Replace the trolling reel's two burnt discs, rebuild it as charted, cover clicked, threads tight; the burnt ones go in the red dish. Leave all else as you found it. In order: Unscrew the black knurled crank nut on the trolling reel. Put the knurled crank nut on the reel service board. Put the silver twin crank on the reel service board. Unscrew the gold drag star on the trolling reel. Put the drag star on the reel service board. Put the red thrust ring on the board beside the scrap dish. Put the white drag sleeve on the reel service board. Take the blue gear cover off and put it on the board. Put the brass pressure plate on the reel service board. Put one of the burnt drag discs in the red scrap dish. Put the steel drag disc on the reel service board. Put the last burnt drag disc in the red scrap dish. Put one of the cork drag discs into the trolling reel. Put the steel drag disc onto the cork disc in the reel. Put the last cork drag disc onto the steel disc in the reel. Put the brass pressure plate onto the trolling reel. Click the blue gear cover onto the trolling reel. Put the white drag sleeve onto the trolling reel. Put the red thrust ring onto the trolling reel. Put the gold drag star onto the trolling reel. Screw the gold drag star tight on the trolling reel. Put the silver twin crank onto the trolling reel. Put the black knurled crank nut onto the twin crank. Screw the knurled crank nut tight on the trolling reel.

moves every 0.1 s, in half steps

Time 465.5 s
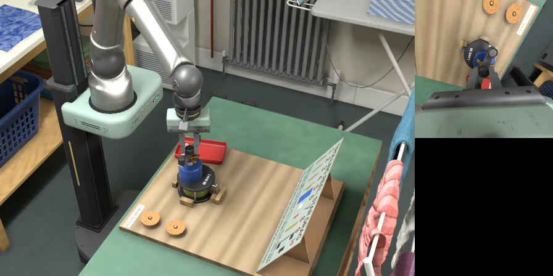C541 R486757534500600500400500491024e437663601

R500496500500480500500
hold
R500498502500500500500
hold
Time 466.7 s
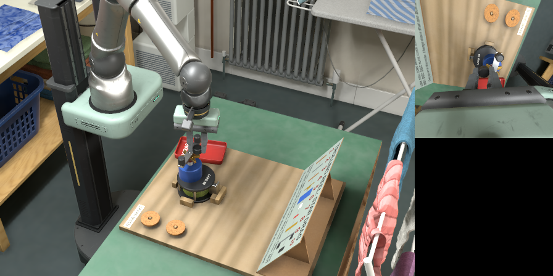C541 R493751526500600500402500521024e443666596

R553544434500560500500
R551552436500560500500
R548556442498560500500
R546562443498560500500
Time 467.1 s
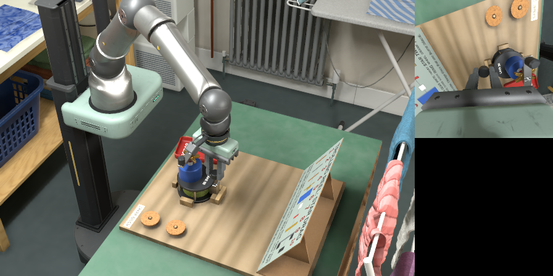C541 R505762512499600501422499563024e455680583

R545568447498560498500
R538572453498560498500
R531574462500560500500
R524576469500558500500
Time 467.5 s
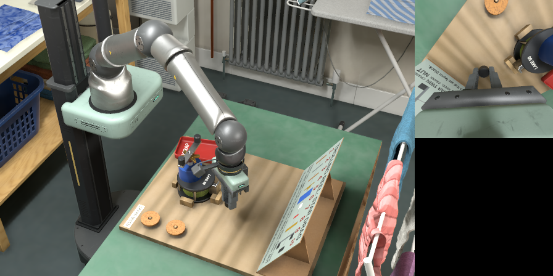C541 R513778502500600501458499591024e465695574

R517562480498558500500
R507542493498556500500
R502520498500536500500
hold
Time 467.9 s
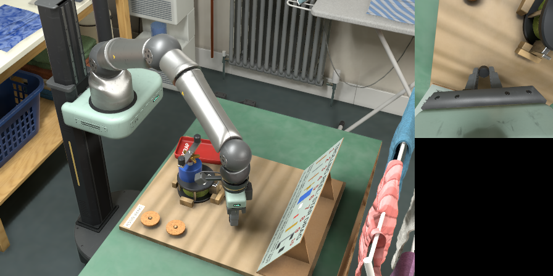C541 R516788499500600500495500600024e470702572

R500500500
hold
hold
R500516500e508506503
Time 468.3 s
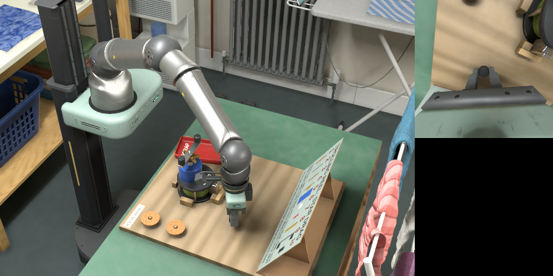C541 R516788499500600500495500600024e470703572

R500532500
R500528500
R498512500500500500513
hold
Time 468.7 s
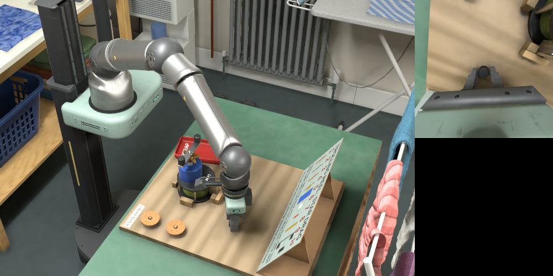C541 R516793499500600500495500600037e471705572

hold
hold
R500500500
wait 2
R500476500500504500500
R498448502500514500492
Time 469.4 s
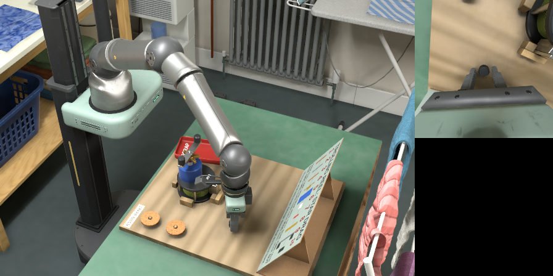C541 R515790499500600500498500600037e471704572

R493420509498544500500
R483406520500572500500
R473406535500584500500
R462412545500588500500
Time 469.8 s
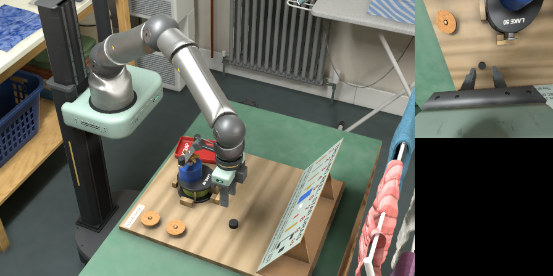C541 R511770505500600499550500587032e469692580

R454420557502588500500
R450430562502586500500
R445440567502586500500
R440448573502586500500
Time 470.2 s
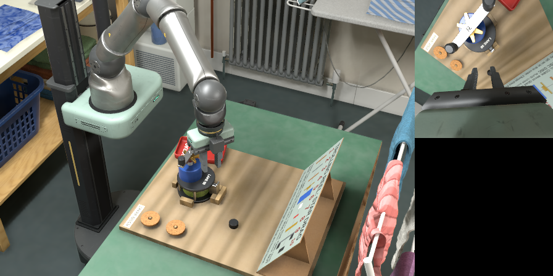C541 R499755519501600500593499537029e462675596

R438458577500586502500
R440470575500586502500
R452488558502586500500
R467504536502582500500e491484537
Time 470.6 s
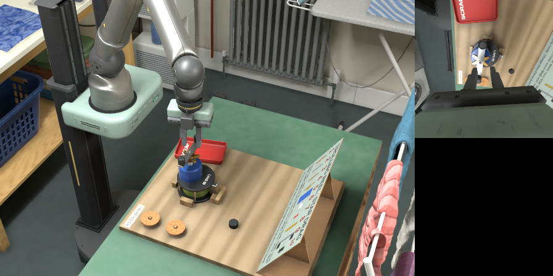C541 R487750533501600500596499472029e453664612

R486508518502550502500
hold
R498500500500502500500
hold
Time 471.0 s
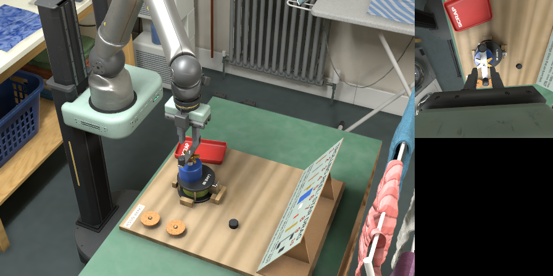C541 R486751535500600500591500458029e454663614

hold
hold
R502516498
R502534498
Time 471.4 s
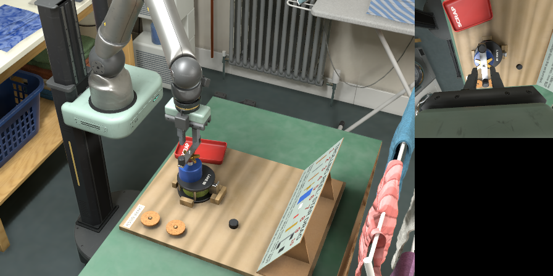C541 R486753534500600500591500458029e454664614

R502540498
R500538500
R498526500
R500512500
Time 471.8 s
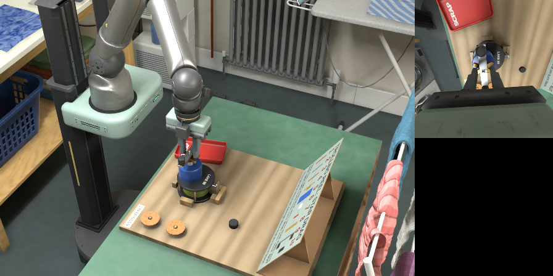C541 R486760534500600500591500458029e457665612

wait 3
R500500500
hold
hold
R500500500500500500486
hold
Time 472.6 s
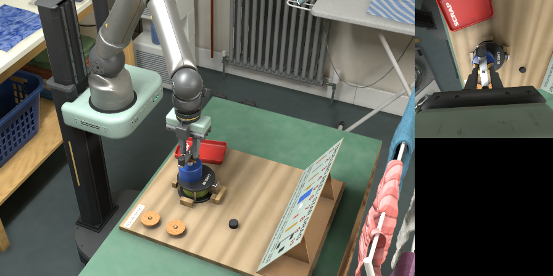C541 R486760534500600500591500458016e457665612

hold
hold
R500488500
R500468500
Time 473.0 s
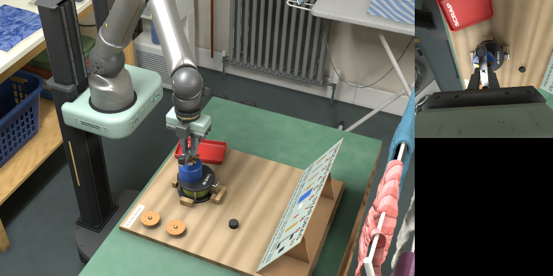C541 R486758534500600500591500458017e456665612

R504454499
R513454496
R532480490
R555520481
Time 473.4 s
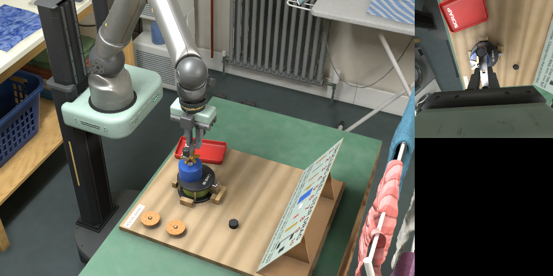C541 R491752533500600500591499458017e456665613

R570556477
R572574477
R569580479
R567584479
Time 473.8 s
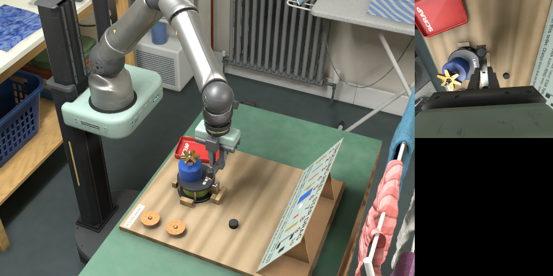C541 R507768528500600500591500458017e469675605

R565586480
R561584480
R550576484
R534558488
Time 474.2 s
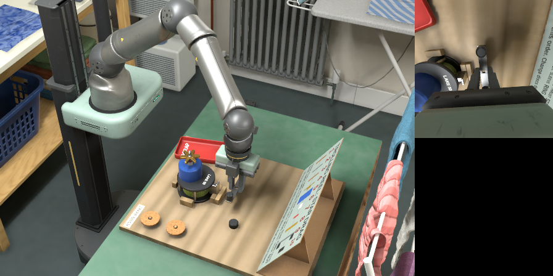C541 R519786524500600500591500458017e480689597

R519534494
R506514497
hold
R500498500
hold
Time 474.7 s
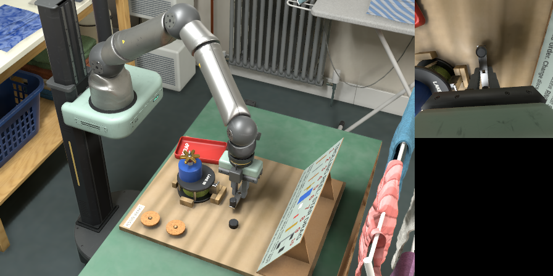C541 R521789523500600500591500458017e482692596

hold
hold
R500508500
R500518500
R500522500
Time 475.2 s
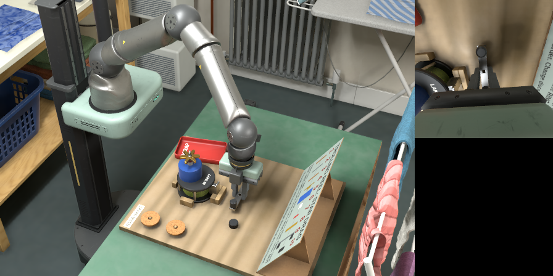C541 R521791523500600500591500458017e483693595

R500522500
R500516500
R500510500500500500511
hold
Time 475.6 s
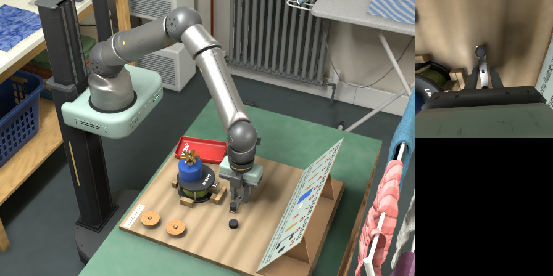C541 R521794523500600500591499458028e483694595

R498506502
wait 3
R498484502
R498458502
R500432500
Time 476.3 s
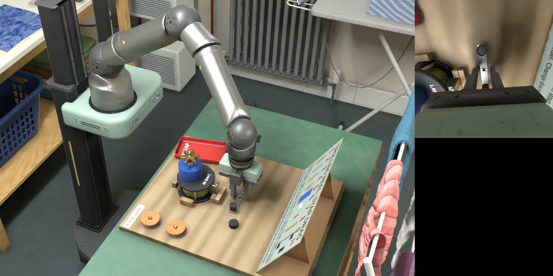C541 R521790523500600500591500458028e482692596

R498422500500502500500
R492420503500522500500
R479422507500546500539
R456428514502566500500e485464538
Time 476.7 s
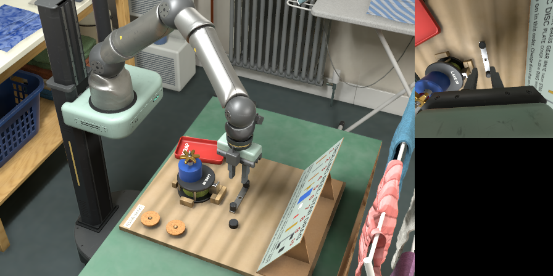C541 R519772524500600500582499443033e478685600

R433436520502580500500e478458548
R420442526500588502500
R414450527500590502500
R414458527500588500500
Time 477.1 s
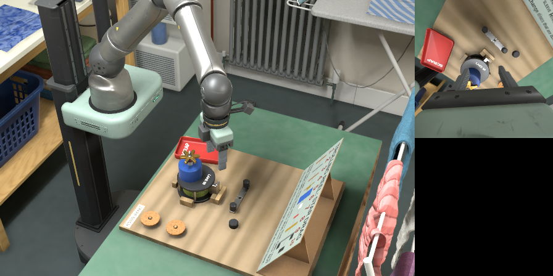C541 R502759529500600500531500405067e472675611

R416466525500588500500
R433480521502588502500
R454494514502582502500
R479500507500552502500
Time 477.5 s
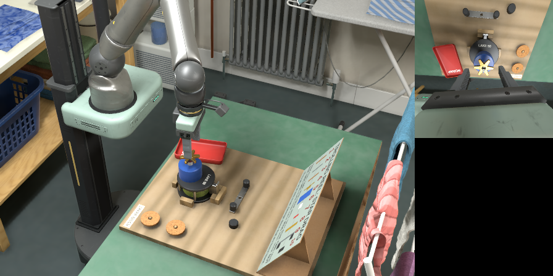C541 R487754534500600500466500406067e467670618

R494500503
hold
R500502498
hold
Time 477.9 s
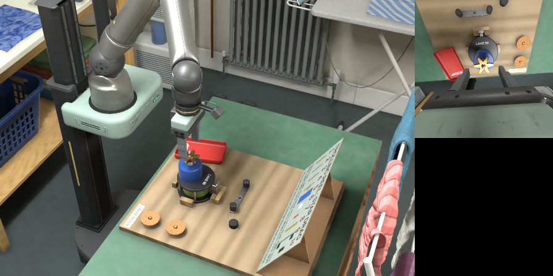C541 R486754534500600500459500409067e468670619

hold
hold
R500514500
R500530500
R500538500
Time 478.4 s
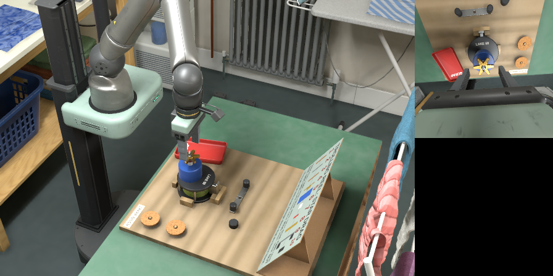C541 R486758534500600500459500409067e469671618

R500536500
R500524500500500498500
R500512500
R500504500
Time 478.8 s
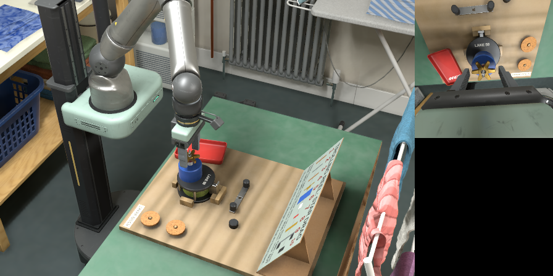C541 R486763534500600500459500409067e470672617

hold
hold
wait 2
R500500500500500500460
R500500500500500500460
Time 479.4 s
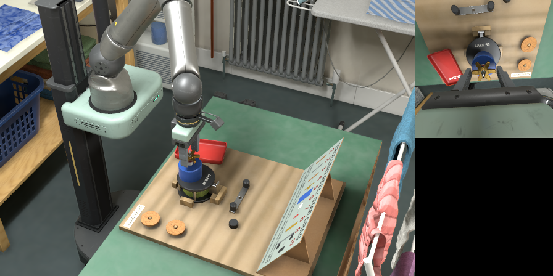C541 R487763534500600500459500409055e470672617

R500500500500500500460
R500500500500500500490
R500500500500476500490
R500500500500432500490
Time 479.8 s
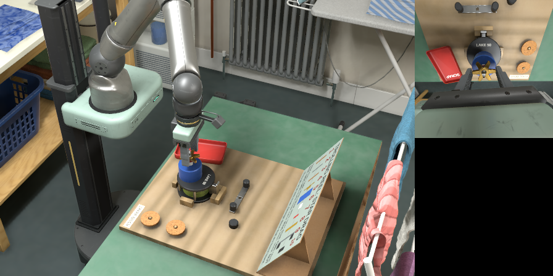C541 R487763534500600500472500404054e470672617

R500500500500402500500
R498500498500392500500
R498500498500392500500
R500500498500394500500
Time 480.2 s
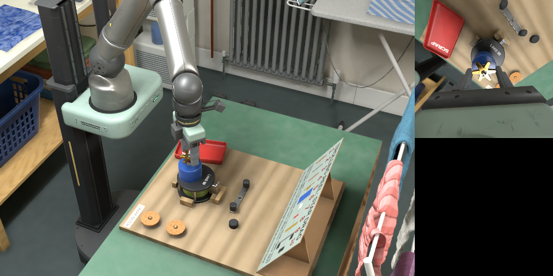C541 R486763535500600500551500414054e462668614

R500500498500394500500
R500500498500394500500
R500500498500394500500
R500500498500394500500
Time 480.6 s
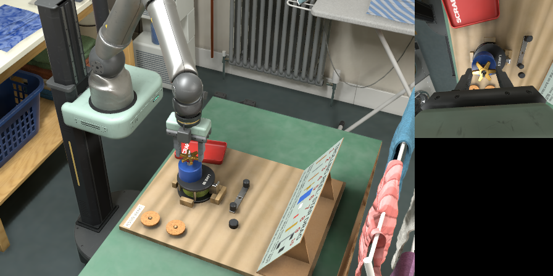C541 R486763535500600500598500478054e457666611

R501500496500394500500
R501500496500394500500e485496490
R502500498500394498500
R502500498500392498500
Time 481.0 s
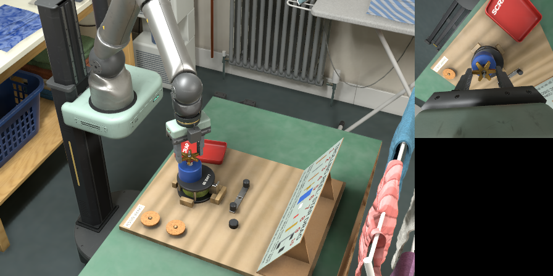C541 R486763534500600500583500556054e452665608

R502500498500394500500
R502500498500394498500
R504500499500392498500
R504500501500394500500
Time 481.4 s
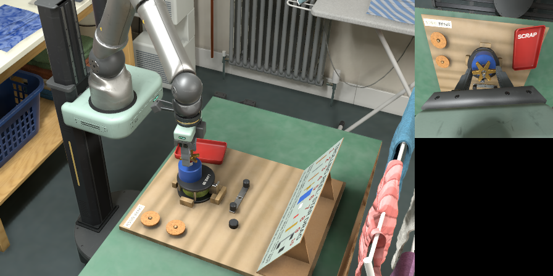C541 R486763534500600500515500599054e448664606

R504500501500394498500
R504500501500394498500
R504500501500394500500
R504500501500394500500
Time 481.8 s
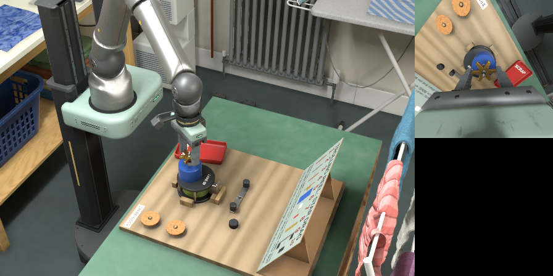C541 R486763534500600500439500579054e445664604

R504500501502394498500
R502500500502394500500
R502500502500392500500
R502500502500394500500
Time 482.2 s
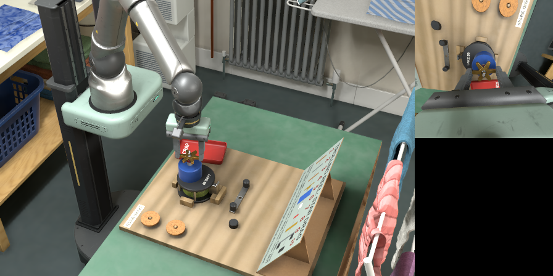C541 R486763534500600500400500509054e441664601

R502500502500418500500
R502500502500460500500
hold
hold
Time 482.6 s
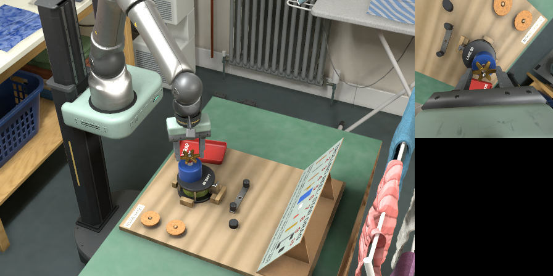C541 R486763534500600500402500482054e440664600

R502500500502502500512
hold
hold
hold
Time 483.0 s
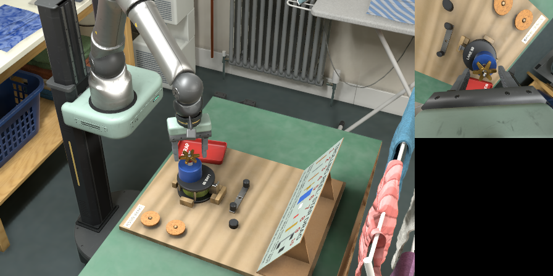C541 R487763534500600500402500482066e440664600

R498500500500508500500
R498500500500546500500e511500509
R500500502500588500500
R502500502500606500500
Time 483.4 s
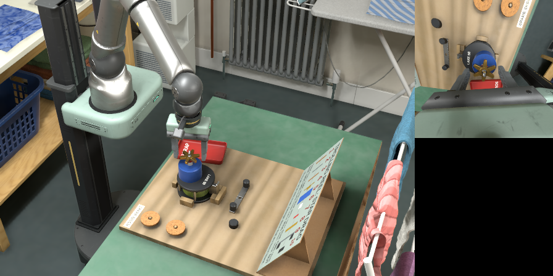C541 R487763534500600500404500527066e442664602

R500500500500610500500
R500500500500608500500
R500502500500608502500
R500500500500610502500
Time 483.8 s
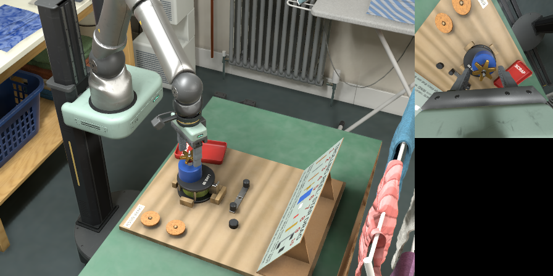C541 R486763534500600500455500590066e445664604

R500500500500610500500
R498500500500608500500
R500500498500608500500
R500500498500610500500
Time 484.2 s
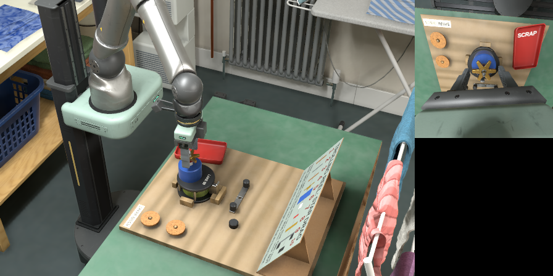C541 R487763534500600500537500593066e448664606

R500500500500610500500
R500500502500608500500
R500500500500608500500e524504513
R500500500500610500500
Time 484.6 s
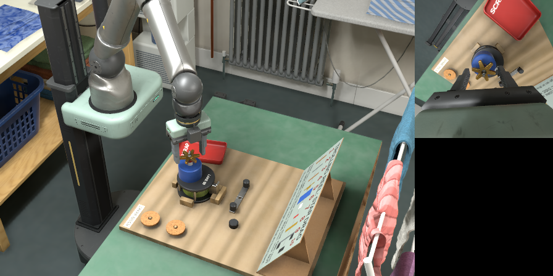C541 R486763534500600500594500535066e453665608

R502500500500608500500
R500500500500608500500
R500500500500610500500
R500502500500610500500
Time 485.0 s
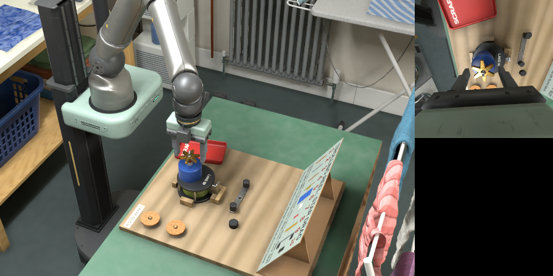C541 R486763534500600500588500453066e457666611

R500500500500602500500
R500500500500562500500
hold
R498500500500502500500
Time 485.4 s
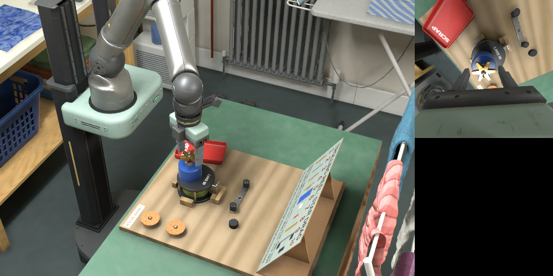C541 R486763534500600500565500424066e460667613

R500500500500500500460
R500500500500500500460
R500500500500500500460
R500500498500500500490
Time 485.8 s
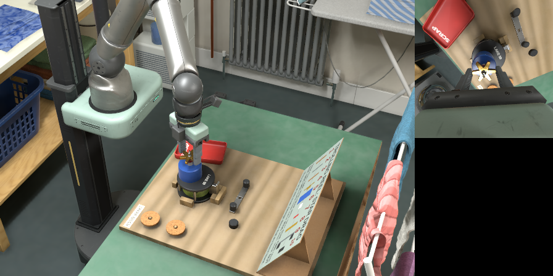C541 R486763534500600500564500423054e460667613

R500500498500492500490
R500500498500452500490
R500500498500412500500
R500500498500394500500
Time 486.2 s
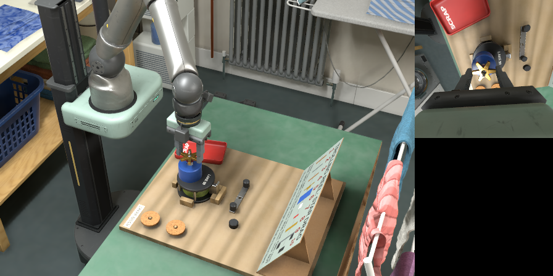C541 R486763534500600500591500459054e458666611

R500500498500390500500
R502500498500388498500
R502500498500388498500
R502500498500390500500
